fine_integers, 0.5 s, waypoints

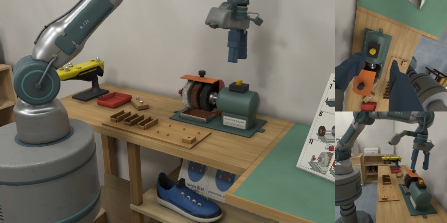R 603 -307 267, -13 -2 -99, -99 -11 13, 60. Base. Camera -480 -954 569, 70 62 -37, 65 -76 -3
60334,-30674,26741,22598,-20273,-1293,6041,0,0,0

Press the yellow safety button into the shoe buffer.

done
